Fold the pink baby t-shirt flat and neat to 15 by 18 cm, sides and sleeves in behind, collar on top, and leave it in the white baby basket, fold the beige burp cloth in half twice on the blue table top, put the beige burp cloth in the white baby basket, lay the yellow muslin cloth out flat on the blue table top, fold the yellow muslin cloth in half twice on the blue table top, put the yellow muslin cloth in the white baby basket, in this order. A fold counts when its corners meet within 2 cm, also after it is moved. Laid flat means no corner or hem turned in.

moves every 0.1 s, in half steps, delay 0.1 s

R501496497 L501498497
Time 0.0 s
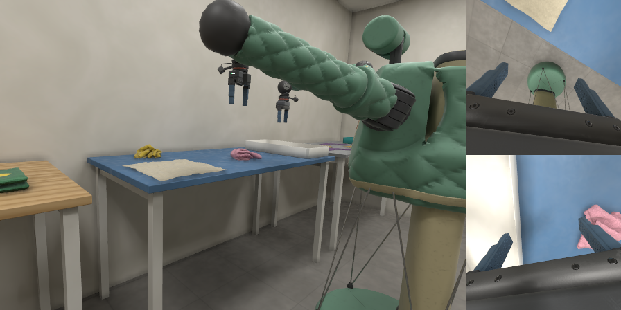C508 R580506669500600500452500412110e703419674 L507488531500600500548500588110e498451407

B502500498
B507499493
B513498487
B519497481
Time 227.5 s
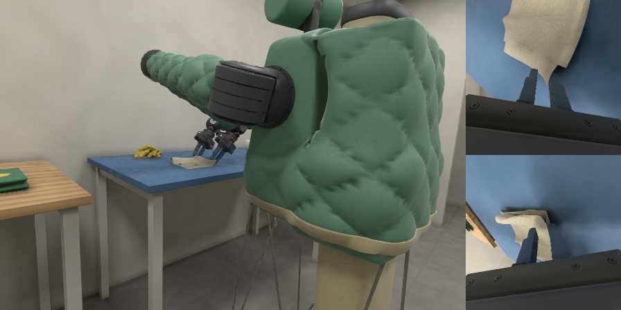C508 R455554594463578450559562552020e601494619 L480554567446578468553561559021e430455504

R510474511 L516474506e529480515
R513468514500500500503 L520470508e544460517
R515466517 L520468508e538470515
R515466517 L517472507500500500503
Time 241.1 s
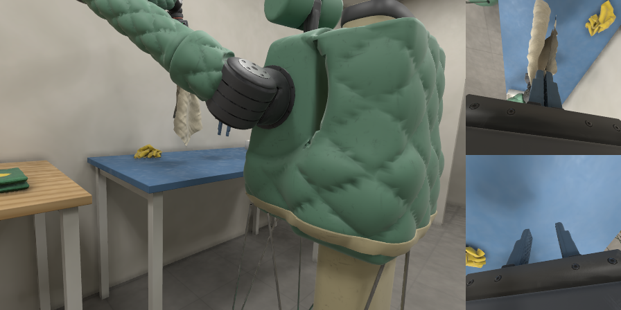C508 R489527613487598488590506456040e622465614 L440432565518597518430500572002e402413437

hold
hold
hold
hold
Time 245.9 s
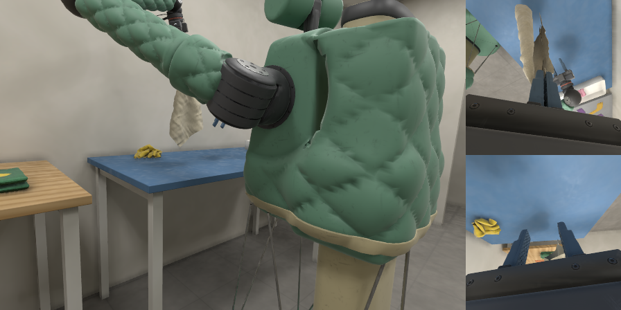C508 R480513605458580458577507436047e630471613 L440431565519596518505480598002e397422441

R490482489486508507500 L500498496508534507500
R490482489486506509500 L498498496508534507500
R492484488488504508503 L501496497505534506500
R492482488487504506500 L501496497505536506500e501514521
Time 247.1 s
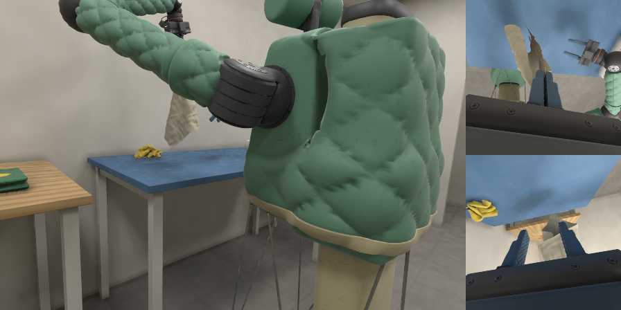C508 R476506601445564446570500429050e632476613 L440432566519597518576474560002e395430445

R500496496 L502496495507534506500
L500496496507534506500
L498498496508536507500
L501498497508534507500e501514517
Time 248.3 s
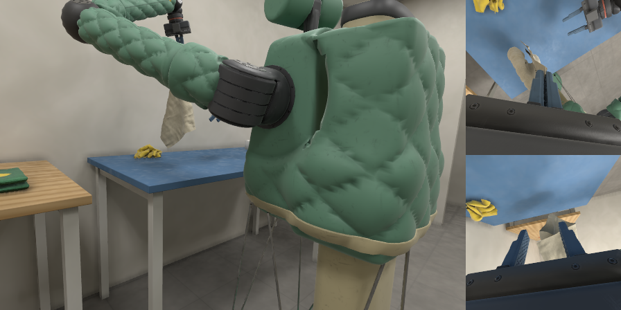C508 R476506601445564446570500429050e632476613 L440432566519596518598481500002e393436449

L500496496501506502500
hold
hold
L500498496
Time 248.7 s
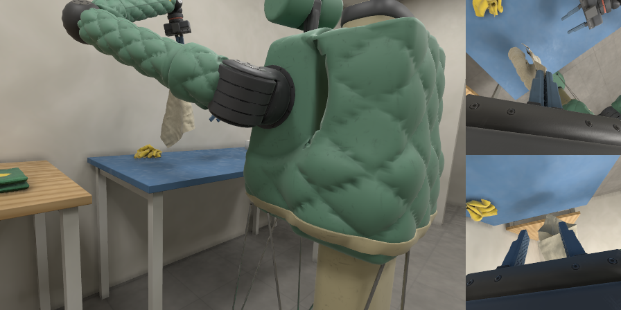C508 R476506601445564446570500429050e632476613 L440431566519597518598481497002e394436450

hold
hold
hold
hold
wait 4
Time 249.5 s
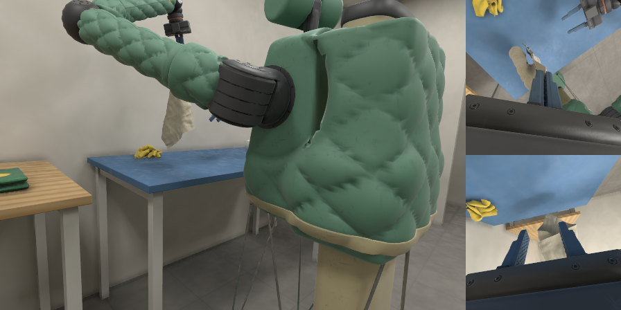C508 R476506601445564446570500429050e632476613 L440432566519597518598481497002e393436450

hold
hold
hold
hold
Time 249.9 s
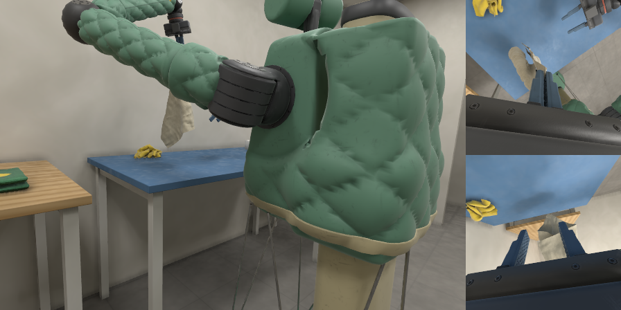C508 R476506601445564446570500429050e632476613 L440432566519597518598481497002e393436450

hold
hold
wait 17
R492494497500496500500
R482492495500490500500
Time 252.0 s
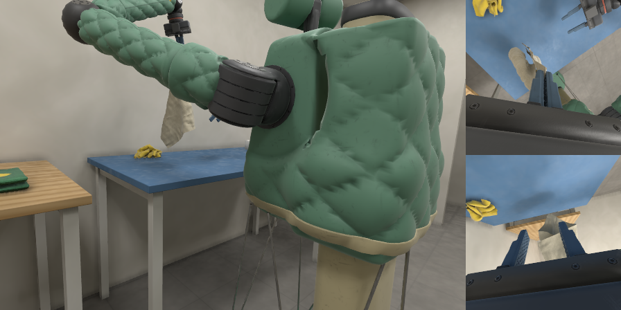C508 R475506601446564446571500429050e631476614 L441431566519597518598481497002e393436450

R470490492502482499500e438490514
R459488493503476496497e417492517
R448484489503470496500e396496519
R444486489501466497500e388498516
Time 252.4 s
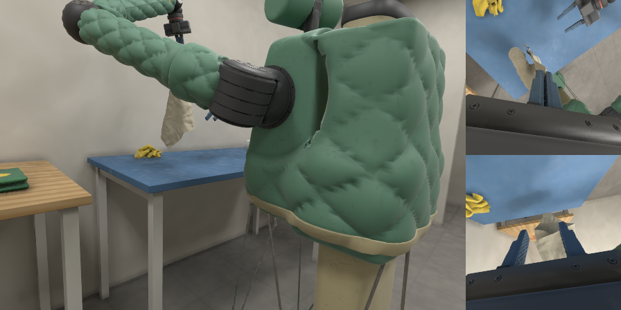C508 R467504600458566438582499443047e616474617 L440432566519597518598481497002e393436450

R444484489499464498500e382500512
R445484486497464499496e384502507
R444486485496466502500
R447488486496466502500
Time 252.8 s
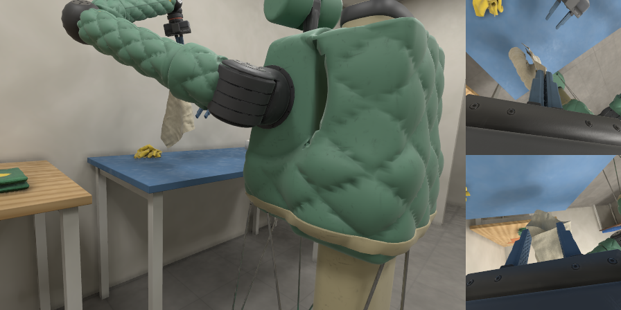C508 R456502598474565428593498464043e593473618 L440432566519597518598481497002e394436450

R450488484495466503500
R451488481493466503497e390510488
R457492479494468505500
R461494474495468504500
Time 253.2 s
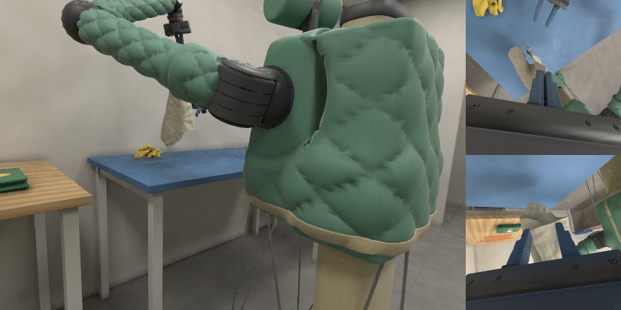C508 R445500595493561421599499490040e572474616 L440432566519597518598481497002e394436450

R467496473497470504500
R469494473499470503497
R471496472501468502500e403502473
R469498468500464500500e398504467
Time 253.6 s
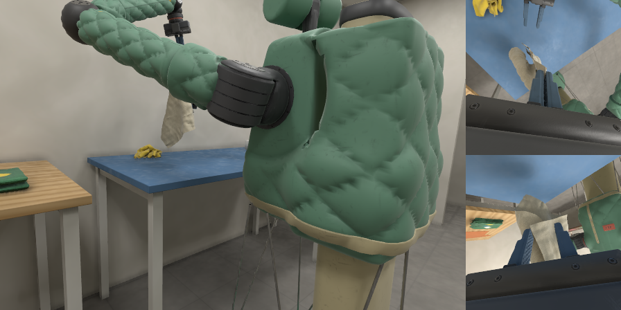C508 R437500590510559420599502514037e555475612 L440432566519597518598481497002e394436450

R470496470499466498500e399508464
R472498474499468498500e404504461
R477498475499472498500e413490462
R481498478499476498497e424448456
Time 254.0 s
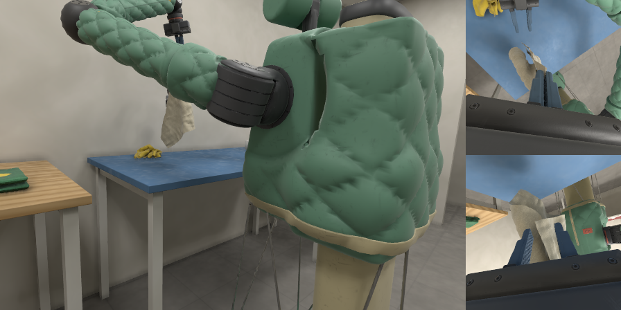C508 R431500585531558425592501538037e538473606 L440432566519597518598481497002e394436450

R488496484499482498500e435428456
R493492490499488498500e447440459
Re463474473
R502498499
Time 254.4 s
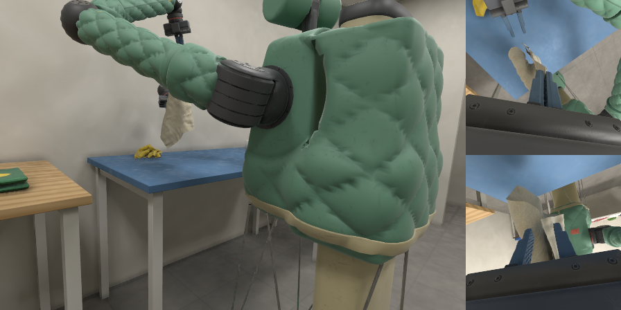C508 R428500582540557428587500549034e532458599 L440431565519596518598481497002e394436450

hold
hold
hold
hold
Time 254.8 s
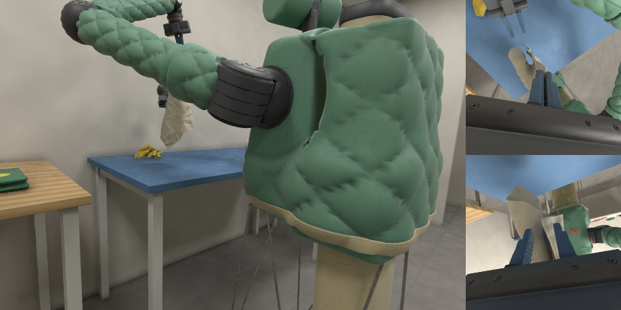C508 R428500582540557428587500549034e532458599 L440432566519597518598481497002e394436450

hold
hold
hold
R504498498
hold
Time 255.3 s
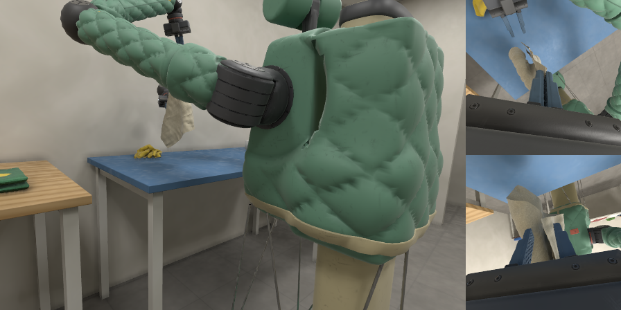C508 R428500582540557428587500549034e532458599 L440432566519596518598481497002e394436450

hold
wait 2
R505500496501498502500
R506504490504496503500
R512510483504494503500
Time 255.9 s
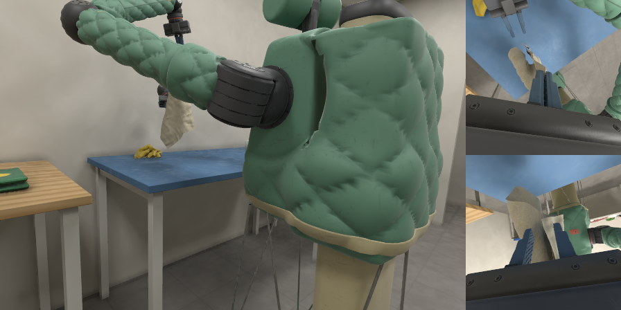C508 R429501581541558430587500550034e532458600 L440432566519596518598481497002e394436450

R514514478504490505500
R517518474507488506500
R516516473507488506500e488504494
R515516475506490504500
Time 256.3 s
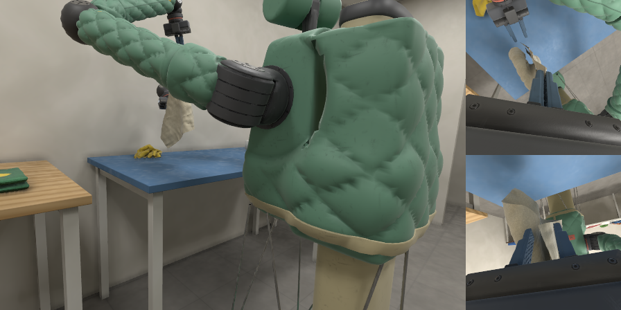C508 R432505576544563436582501557034e534457601 L440432566519596518598481497002e394436450

R513514476505490502500
R511512481505492502500
R507508488504494503490
R506502495
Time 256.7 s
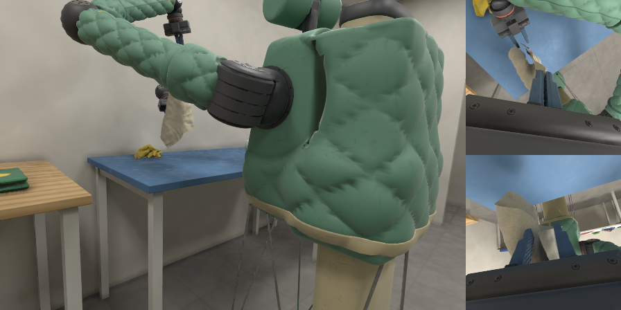C508 R434508573547565440579500562034e535457601 L440432566519596518598481497002e394436450

R503498496499498503482
R502496499497498504500
R504498498497496504493
hold
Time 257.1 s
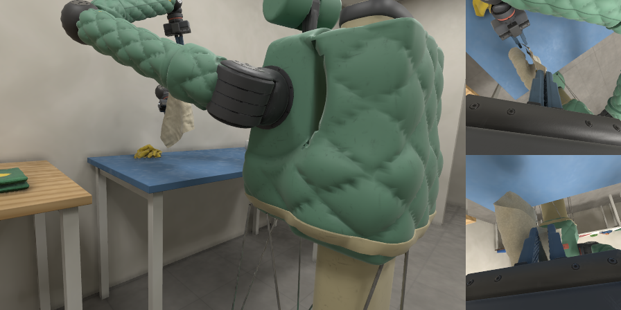C508 R434508572547566441577503564007e535457601 L440432566519596518598481497002e394436450

R501498497497498504495
R501498497497498504500
R504498498499496503500e481510493
R504498498499496503500e481510493
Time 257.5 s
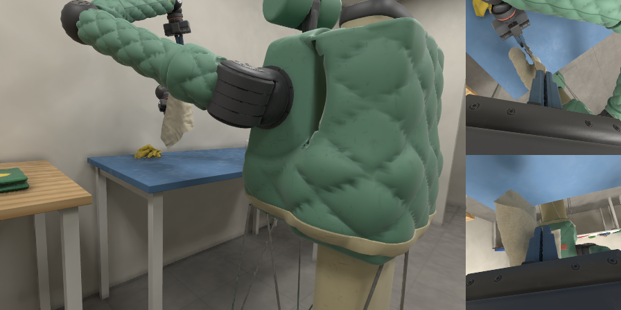C508 R434509572547566441575505565002e535458601 L440432566519596518598481497002e394436450

R501496497497498504500e482514495
hold
R502498499500500500500
R504498498
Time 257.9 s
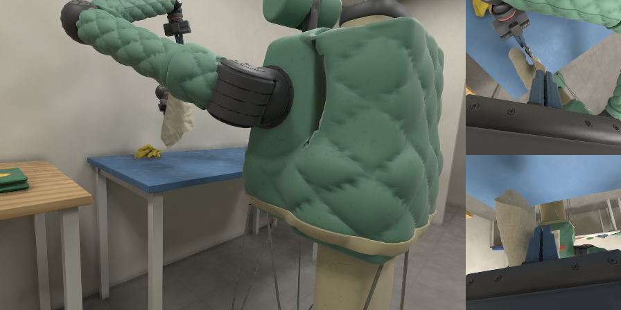C508 R434509572546566440575507566002e535458601 L440432566519596518598481497002e394436450

hold
hold
hold
hold
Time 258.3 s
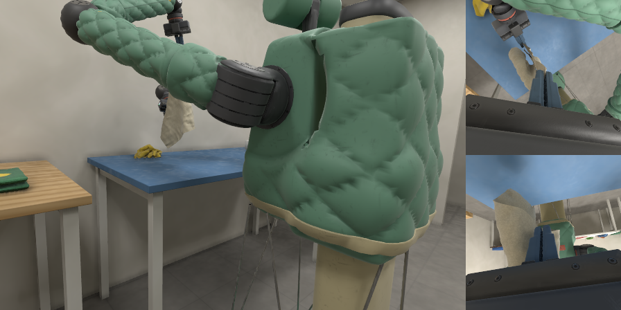C508 R434509572547566441575507566002e536458601 L440432566519596518598481497002e394436450

hold
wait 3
R504496500502502499500 L501496497500498500500
R508494503503504501500 L499496494499494498500
R512490506505508502500 L498498490497488499500
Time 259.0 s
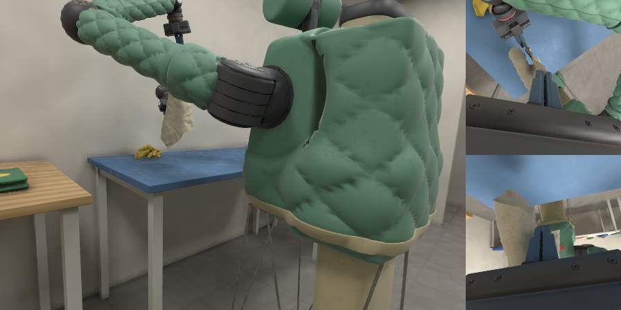C508 R435509572546566441576506565002e537457602 L440431565519596518598481499002e393436449

R517486507510512502500 L497498488495484498500e501496497
R523484511512516503500 L495496485493478499500e500494496
R527482516514520502500 L491494482493472499500e497500495
R528480518516524501500 L491498482492470497500e497500495
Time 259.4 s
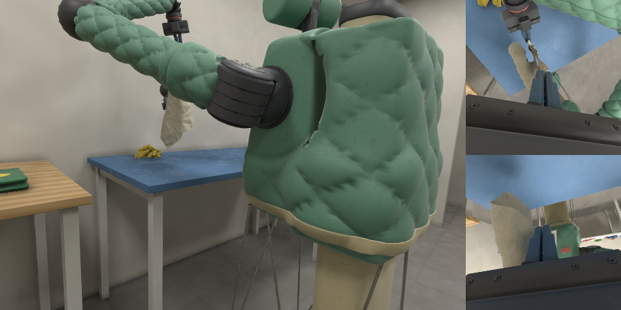C508 R439506575538572442583502556002e546452604 L438431562517597517597480517002e393433446

R528478518516526501500 L491498480492468497500
R530478517514526502500 L490496478492466497500
R530478517514526502500e545480507 L490498478492466497500
R530478517514528502500e545478505 L490498478490466498500
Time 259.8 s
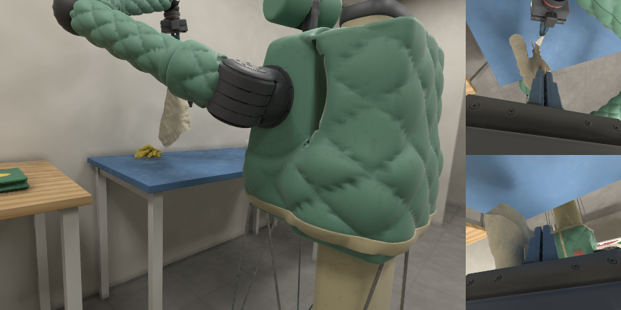C508 R446502580525579444592498538002e559446607 L436432558515598515589480542002e392431441

R529476515512528503500e545480505 L489496477491466500500
R529476515512528503500e542484504 L489496477493466499500
R529474515512528501500e541484503 L491496476493464499500
R528474513511526499500e538484500 L491498476493464499500
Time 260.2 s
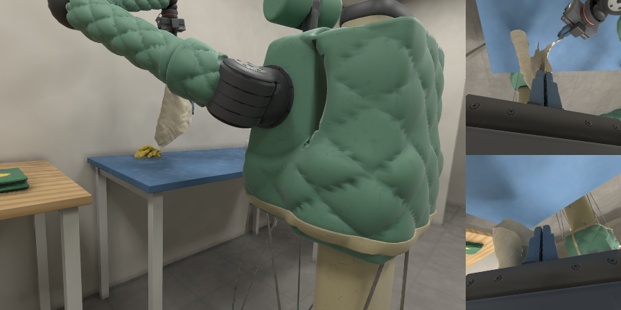C508 R452497583512584448598496517002e572439608 L433432554513598512574482565002e392428437

R527474509511526499500e533484500 L490498478493466499500
R526474508511524499500e530484499 L490498478493468499500
R522474505511522499500e524482495 L491498477493468499500
R523474502510522498500e519482493 L493500477494470501500
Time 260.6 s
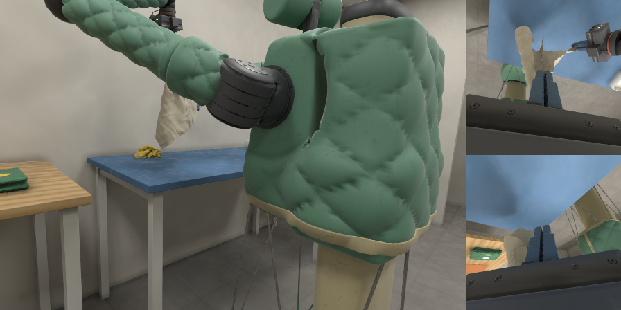C508 R457493586504588452600495501002e582434607 L431432550511599510558486580002e392426432

R522470500511522495500 L495500476494470501500
R523470498511520495500 L495502476494470501500
R525470497513520494500 L495504476494470501500
R526468494514522493500 L495506476495470503500e500494491
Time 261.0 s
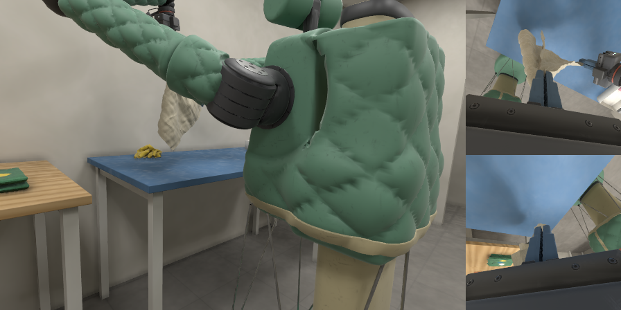C508 R462487586500591459598493484002e590428605 L430433546508599507537490592002e392424428

R526464494514522493500 L497508475493472503500e501492488
R527464492514520493500 L496510473495470503500
R527466492514520493500e508466480 L498512472495470503500
R526466490514520493500e508466479 L499512474495470503500
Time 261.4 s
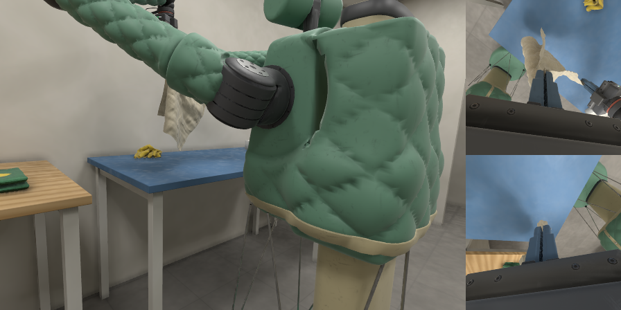C508 R468480585499595470594491468002e596420600 L429435541505600504516495599002e393421423

R526464490514520493500e507468481 L499512474495470503500
R526468490513518494500e505470482 L499512474496472502500
R526470490513516494500e503474483 L500512476496472502500
R524472486513516494500e501492493 L502516477497474504500
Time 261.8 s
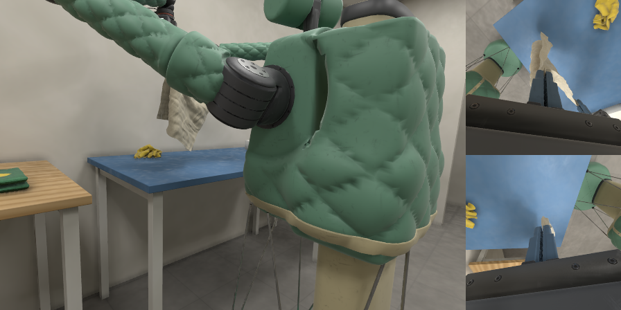C508 R473473584499598479588491453002e601412595 L429439536502600502494498600002e392420419

R523472487513516494500e501504502 L502514477499474503500
R523474489513512494500 L502514477498474501500
R523476487511510495500 L505516478497474499500
R519478484510510498500 L507518477500476500500
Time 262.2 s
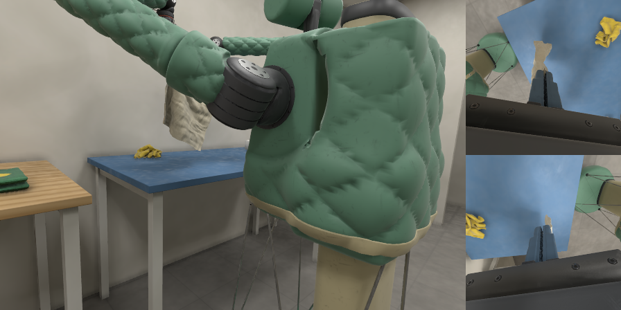C508 R479468581502599489582492443002e605410594 L429443531501600500474500596002e392420414

R519480484512512497500 L507518477500476500500
R523480483511512495500 L508522474500472500500
R523480483511510495500 L509526473500472500500e496504482
R523480483511508495500 L512528474500474500500e496504482
